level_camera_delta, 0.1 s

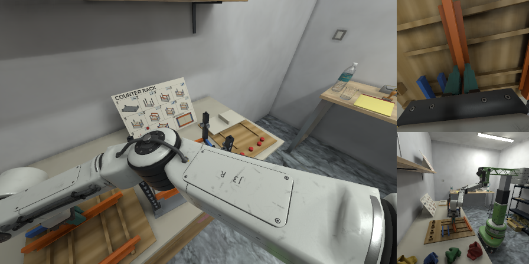R -404 526 139, 0 100 0, 62 1 -79, 11. Base. Head -37 43. Camera 595, 0 68 73, 100 0 0

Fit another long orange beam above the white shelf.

R516469508499504501489 B500500500 E500499
